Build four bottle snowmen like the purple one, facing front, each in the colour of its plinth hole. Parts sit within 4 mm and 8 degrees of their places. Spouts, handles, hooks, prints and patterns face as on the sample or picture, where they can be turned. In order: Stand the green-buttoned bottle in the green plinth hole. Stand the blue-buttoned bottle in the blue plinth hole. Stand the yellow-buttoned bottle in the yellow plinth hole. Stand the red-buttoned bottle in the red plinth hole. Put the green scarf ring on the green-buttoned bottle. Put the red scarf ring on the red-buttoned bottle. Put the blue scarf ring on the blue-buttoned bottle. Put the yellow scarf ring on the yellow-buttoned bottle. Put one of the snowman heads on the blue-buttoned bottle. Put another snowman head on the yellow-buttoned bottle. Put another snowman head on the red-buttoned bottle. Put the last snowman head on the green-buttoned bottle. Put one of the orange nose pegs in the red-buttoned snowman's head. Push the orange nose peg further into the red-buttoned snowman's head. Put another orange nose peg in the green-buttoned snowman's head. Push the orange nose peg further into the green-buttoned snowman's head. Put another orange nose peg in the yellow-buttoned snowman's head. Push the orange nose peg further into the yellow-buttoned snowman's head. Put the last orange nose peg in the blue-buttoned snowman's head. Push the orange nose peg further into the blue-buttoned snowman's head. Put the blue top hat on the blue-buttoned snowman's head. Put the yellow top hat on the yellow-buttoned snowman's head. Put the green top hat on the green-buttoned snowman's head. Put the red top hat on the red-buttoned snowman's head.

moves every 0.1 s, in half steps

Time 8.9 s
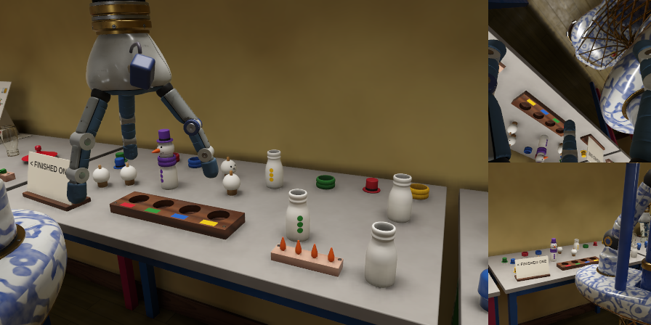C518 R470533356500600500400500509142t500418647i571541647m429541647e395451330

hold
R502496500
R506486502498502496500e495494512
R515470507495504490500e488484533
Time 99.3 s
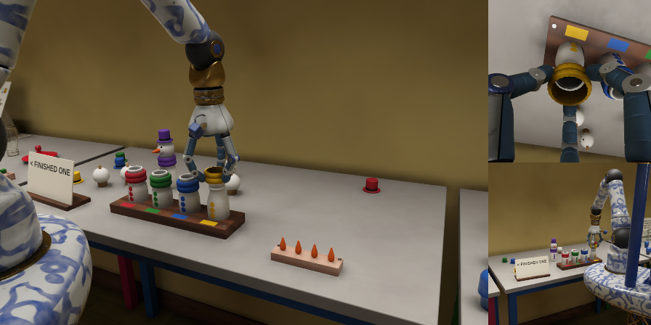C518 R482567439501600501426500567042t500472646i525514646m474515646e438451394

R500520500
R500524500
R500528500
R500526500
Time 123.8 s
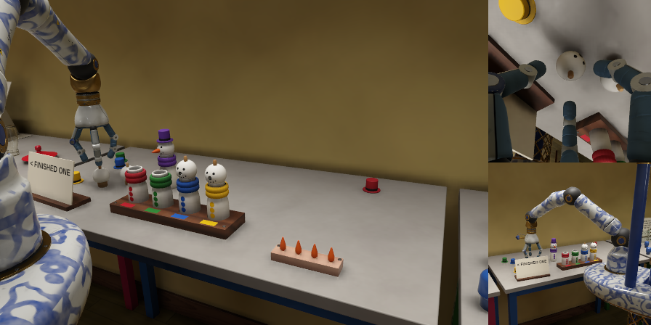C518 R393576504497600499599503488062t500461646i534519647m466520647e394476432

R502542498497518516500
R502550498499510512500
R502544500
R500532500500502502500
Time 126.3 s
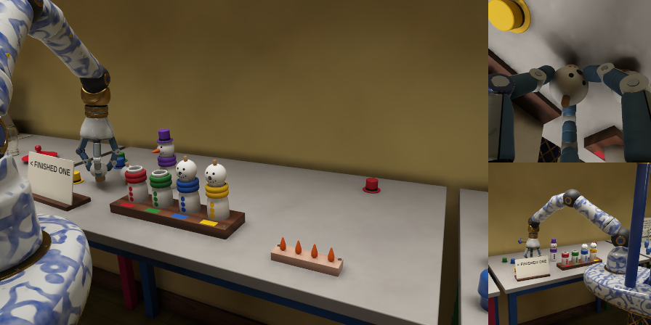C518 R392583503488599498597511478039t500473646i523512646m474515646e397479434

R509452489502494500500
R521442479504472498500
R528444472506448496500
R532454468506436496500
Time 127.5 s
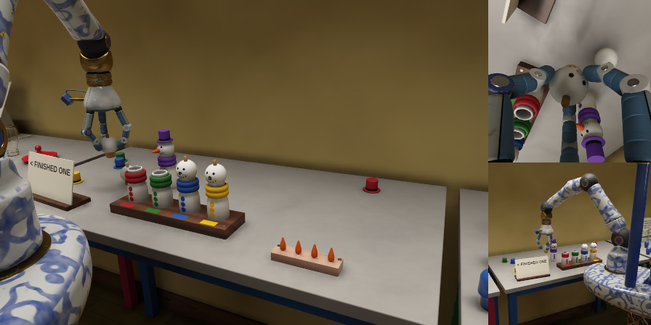C518 R408560487498600500547501588039t500473646i523513646m474515646e409458416

R524484476500428494500
R526484474500428494500
R526482474500428494500i474487486
R526484472497428492500
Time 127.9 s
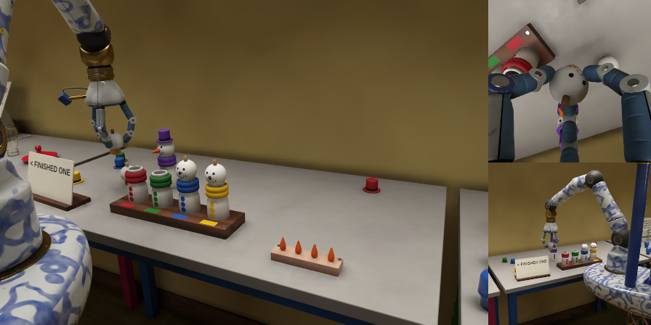C518 R414556481502600501494499600039t500473646i523513646m474515646e413454410

R526484472495428492500
R528484470496430494500
R530486468496430494500
R534488466493428492500
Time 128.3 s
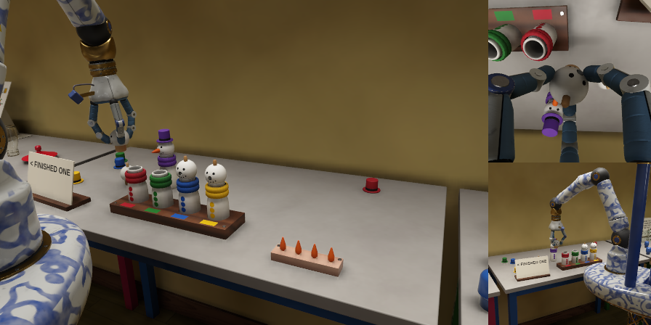C518 R421553475507600501443503582039t500473646i523513646m474515646e416450403

R536490464493430492500
R537502461494438494500
R535514462494450494500
R524524474496470496500
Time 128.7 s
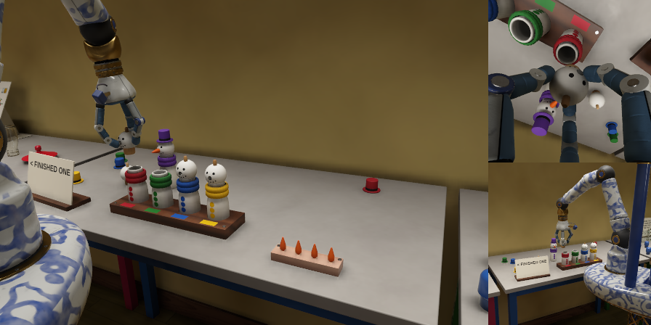C518 R429554466511599502412509547039t500473646i523513646m474515646e418448397

R511530487498488498500
R504520496
R500506500
hold
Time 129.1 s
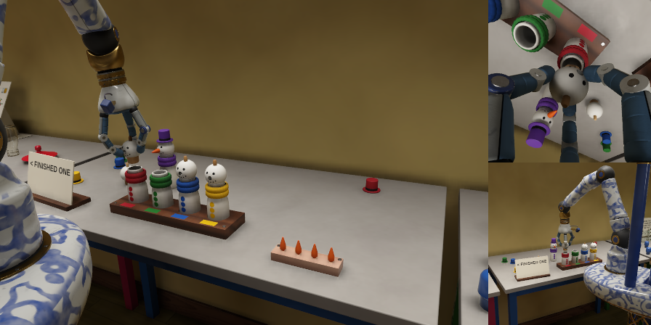C518 R430558465512599501410510542039t500473646i523513646m474515646e419448398

hold
R500504500
R502508498502498502500
R502510498
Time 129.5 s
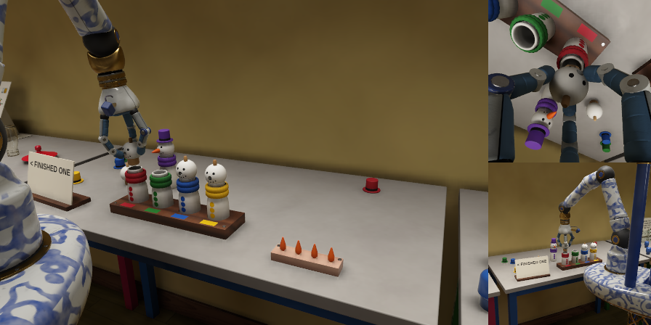C518 R430559465511599502409509541039t500473646i523513646m474515646e419448398

R502510498
R502512500i474488487m528484485
R500516500
R500518500
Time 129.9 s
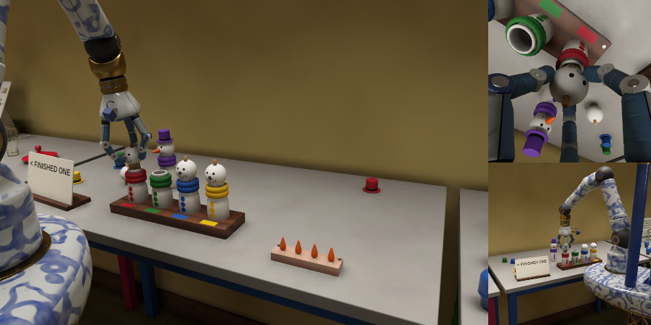C518 R430562465511599502409509541039t500473646i522513646m474515646e419449400

R500518500
R500516500
R500514500
R500508500
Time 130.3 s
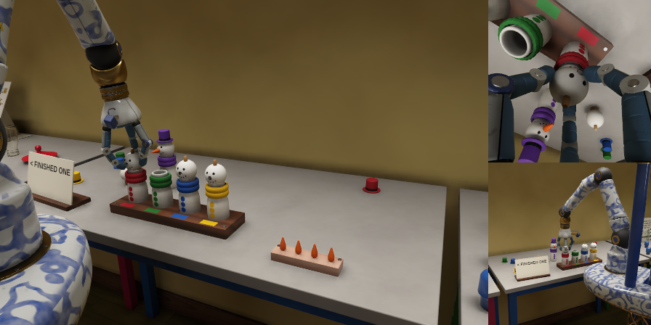C518 R431566465511599502409509541039t500473646i522513646m474515646e420450402

hold
hold
R500500500t500515494i480490491m522488490
Rt500505499i493496498m508496498
Rt500499500i501500500m499500500
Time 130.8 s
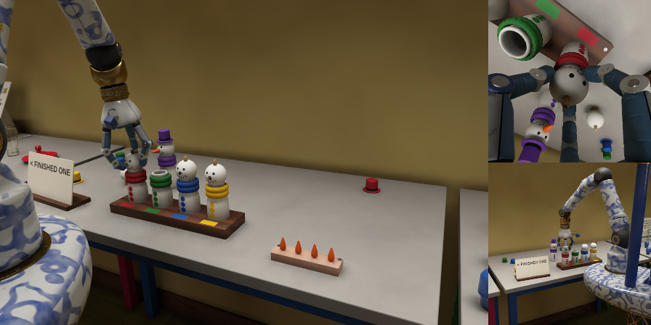C518 R431566465511599502409509541041t500472646i523514646m473515647e420450402

Rt500499500i501501500m499500500
Rt500499500i501501500m499501500
R500496500t500498500i501501500m499501500
R498476502t500494500i506503500m496503500
R495454510500506500500t500491500i510505500m493504500
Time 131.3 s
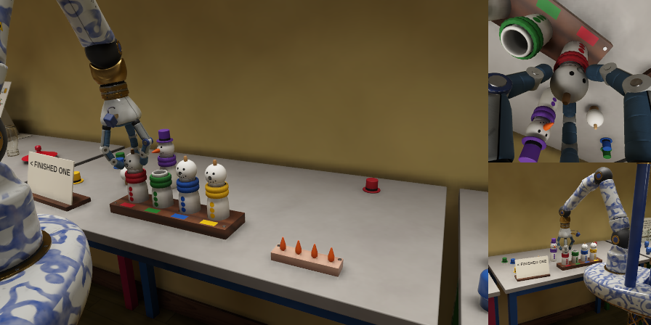C518 R430564465511599502409509541048t500468646i526516647m471517647e420450401

R488450527502526502500i508504500m495503500
R481458543506550504500m498501500
R479474548506564504500
R479486546506570504500
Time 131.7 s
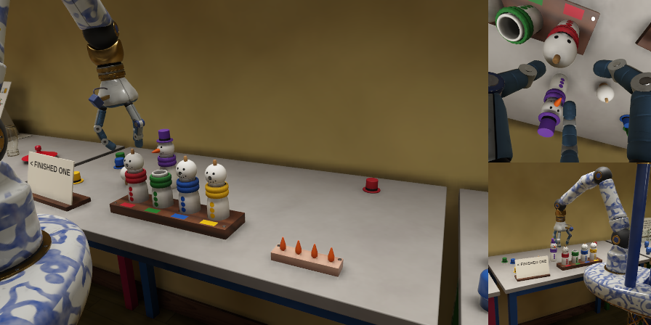C518 R427555473510600502428506569062t500461646i534519647m466519647e418450402

R481496541506572504500
R483498539506572504500
R484500537506574504500
R484502533506574504500
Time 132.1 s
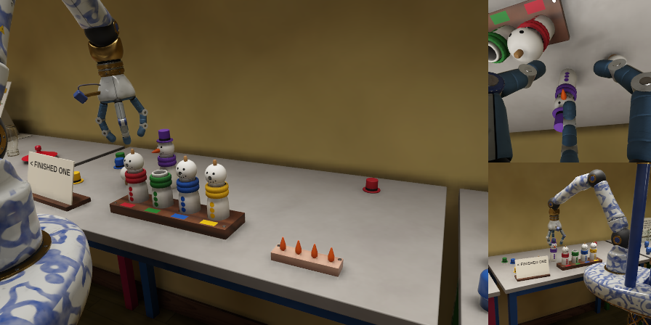C518 R423554482508600501475501597062t500461646i534520647m466519647e415454409

R484502531506574504500
R486502531506572504500
R486504531506572504500
R486506531504574504500
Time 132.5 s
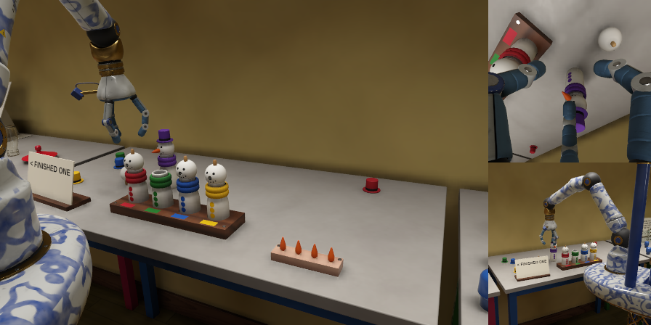C518 R419555489506600501530498595062t500461646i534520647m466519647e411457415

R486508531504574504500
R486510531504574502500
R486510529504574502500
R486514529504572504500
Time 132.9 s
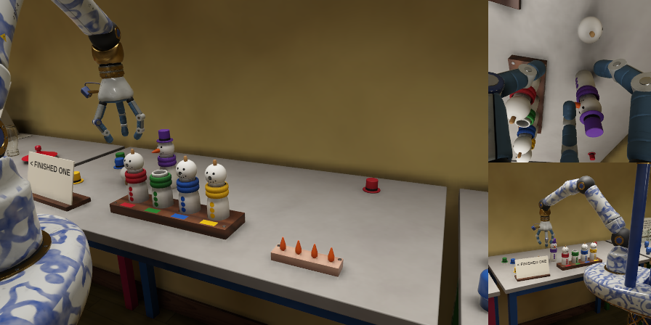C518 R416557495504600500577497564062t500461646i534520647m466519647e407462421

R486518531504572504500
R486522531502572502500
R486528529502572502500
R488534527502572504500
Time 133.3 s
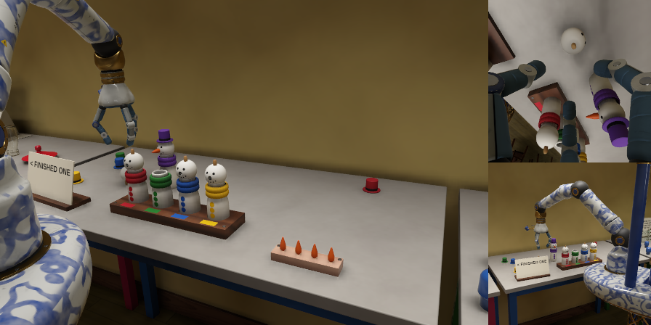C518 R413562502502600500599498514062t500461646i534520647m466519647e403469427

R492540523502566504500
R493544517502554502500
R495542510502536500500
R498536504500518500500
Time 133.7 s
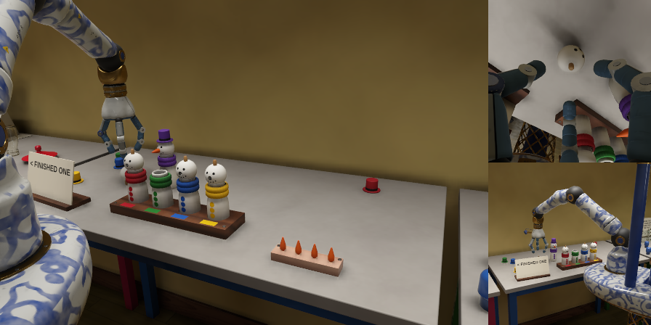C518 R411571506500600500596500473062t500461646i534520647m466519647e401476432

R500522502500506500500
hold
R500500498
hold
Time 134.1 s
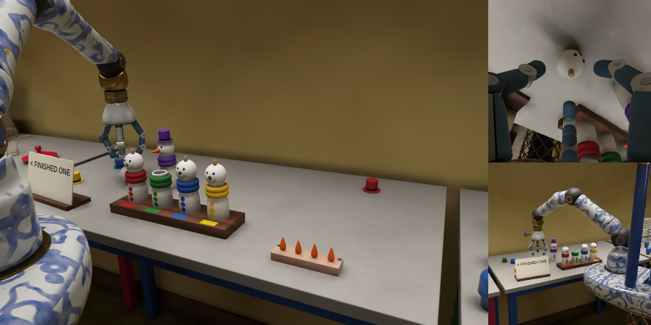C518 R411574506500600500596500471062t500461646i534520647m466519647e400477433

R500500500502502502500
R500506498504514506500
R502514496509528509500
R504520496511542515500
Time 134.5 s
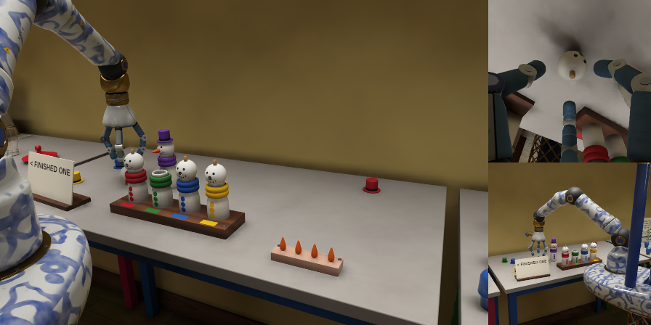C518 R411576506496600503592505460062t500461646i534520647m466519647e401476433

R504522496513548519500
R502532498509538513500
R502540500505520508500
R500540500502508504500
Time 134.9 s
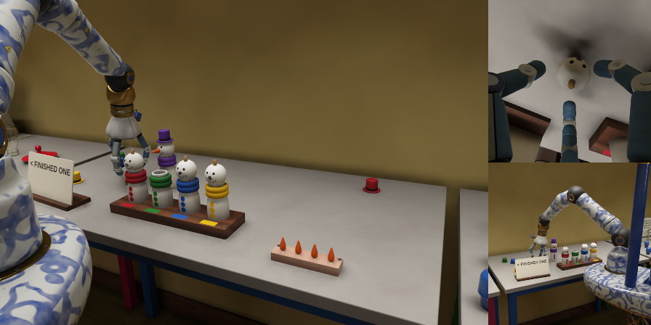C518 R411583506488599512577517438062t500461646i534520647m466519647e404475433

R500532498
R498516500
R500506500
hold
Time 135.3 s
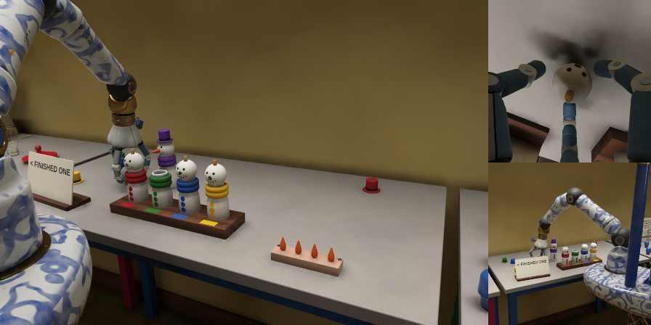C518 R411587506488598512576517437062t500461646i534520647m466519647e404477434

hold
R500498502t500502501i498499500m503499500
R502498502t500504501i496497500m505498500
Rt500504500m505497500
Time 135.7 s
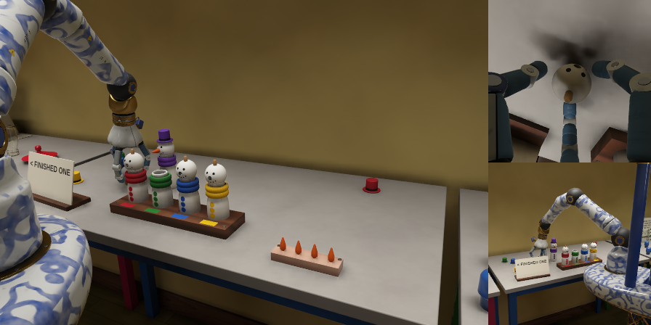C518 R412587506488598512576517437056t500464647i532518647m469518647e404478434

Rt500506500i496498500m505497500
Rt500506500i495498500m504497500
Rt500505500i496498500m505497500
Rt500505500i496497500m505497500
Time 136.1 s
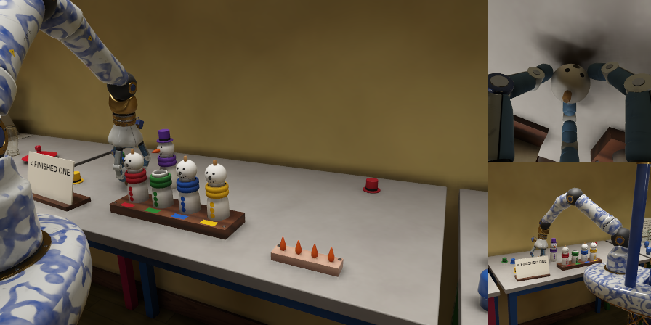C518 R412587506488598512576517437044t500470647i527516647m474515647e404478434

R500498500t500505500i496497500m505497500
R500492500t500504498i495498498m505497498
R500486500t500512495i485492493m515491493
R500480500t500519491i475486487m525486486
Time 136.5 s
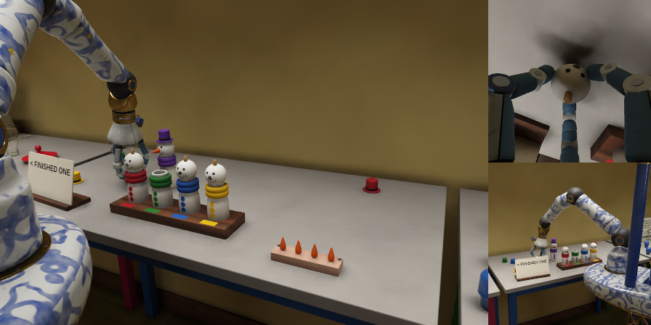C518 R412585506488599512576517437040t500473646i525515646m476514647e404477434

R500478500t500521491i473485486m527485485
R500484500m527485485
hold
hold
hold
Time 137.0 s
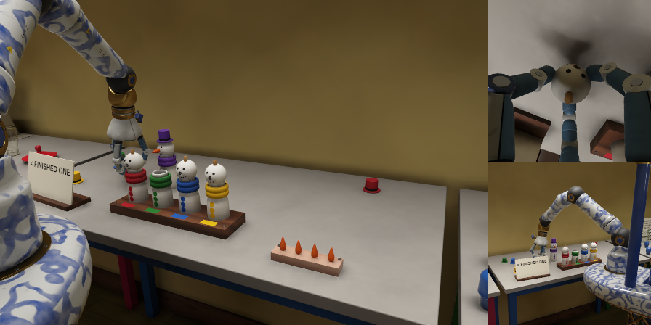C518 R412583506488598512576517437039t500473646i525515646m476513646e404475433

R504474494500498500500
R509448485500490498500
R520436473502468494500
R530440462501446490500
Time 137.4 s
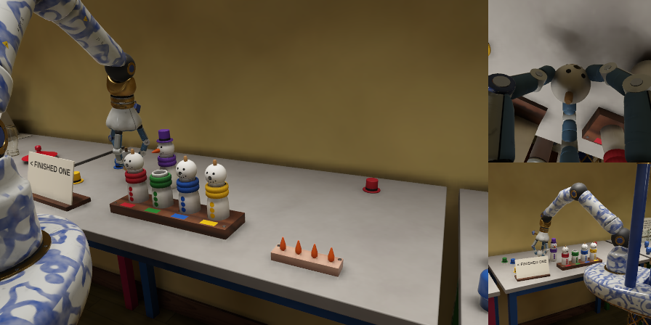C518 R414574503489599512583516447039t500473646i525515646m476513646e405469428

R531448458501432490500
R529458460501426490500
R530466462501424488500
R528468464499424488500
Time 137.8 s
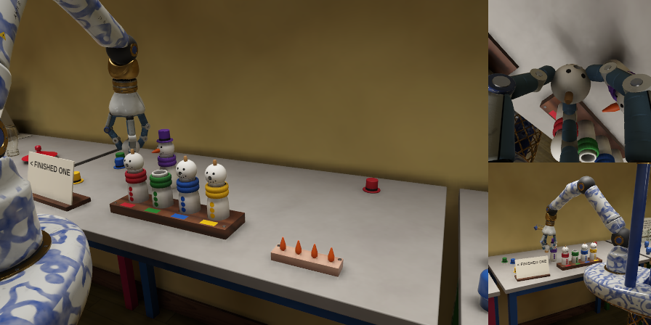C518 R421564494492599509600508498039t500473646i525515646m476513646e410461419

R526472464499424490500
R524476466497424492500
R524476468497424492500
R524476468497424492500
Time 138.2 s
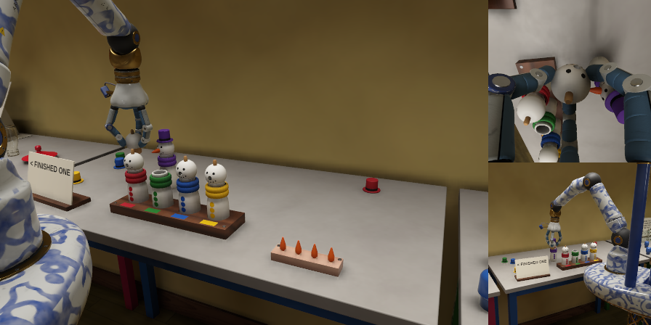C518 R426558486495600505585502553039t500473646i525515646m476513646e414456413

R524478466497424492500
R524478466495424492500
R524480468494424494500
R524480466494422496500
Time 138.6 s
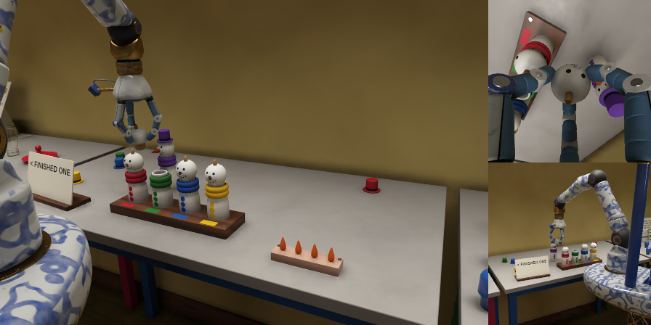C518 R432554479499600501541500591039t500473646i525515646m476513646e418453408

R526480464494422496500m528486485
R526480464494424496500
R528484462494424496500
R529486460492424497500
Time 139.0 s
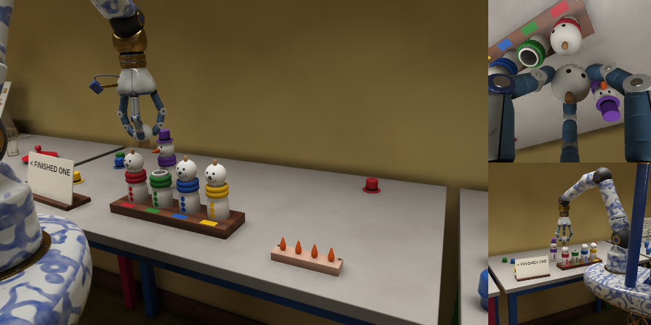C518 R437550471502600497484503599039t500474646i525515646m477514646e420450401

R533490454490424499500
R537498451490426499500
R535518454492434501500
R530536462492446501500
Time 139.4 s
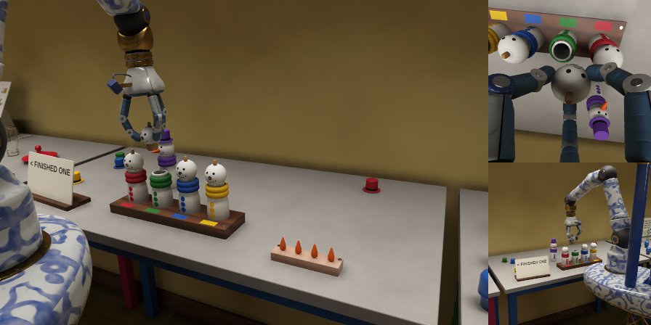C518 R445550460506600494435508575039t500474646i525515646m477514646e422448396

R516544477494466500500
R507540489496484500500
R502522496
hold
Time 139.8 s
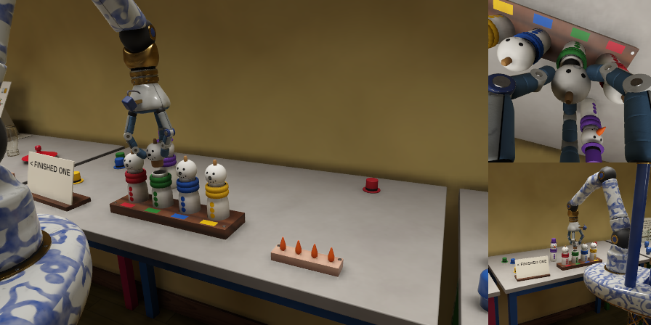C518 R448558457506599492423510563039t500474646i525515646m477514646e424449398

R498500500502500498500
hold
R500498500500500500500
hold
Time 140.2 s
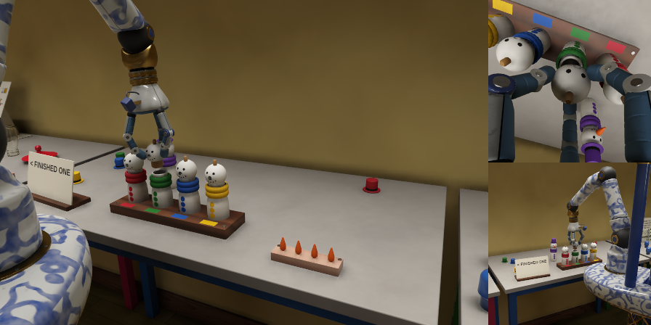C518 R447558457507599492423511563039t500474646i525515646m477514646e424449398

R502500500
R502504500
R504506500
R506508500500502502500
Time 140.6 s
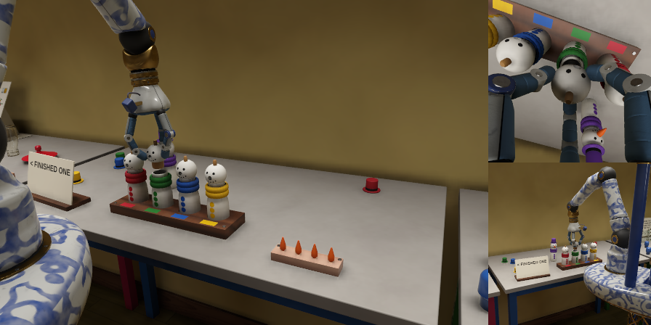C518 R448559457507599492423511563039t500474646i525515646m477514646e424449398

R504510500
R502512500
R500514500
R500516500
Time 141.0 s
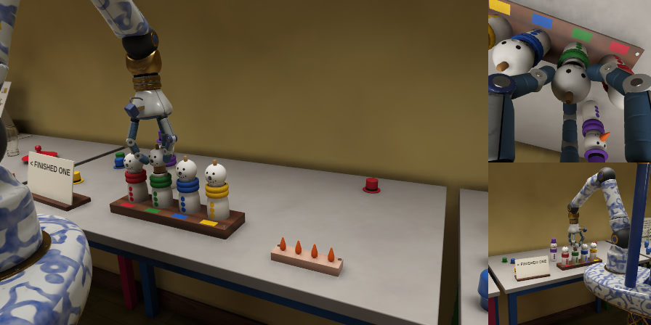C518 R448562457506600492424510564039t500474646i525515646m477514646e425450400

R500518500
R500518500
R500514498
R500508498
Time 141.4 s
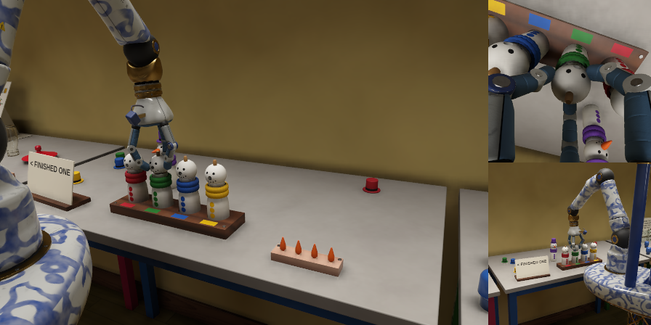C518 R448565457506599492424510564039t500474646i525515646m477514646e426451402

hold
hold
hold
Rt500510497i486493495m515492494
Rt500501500i499500500m501500500
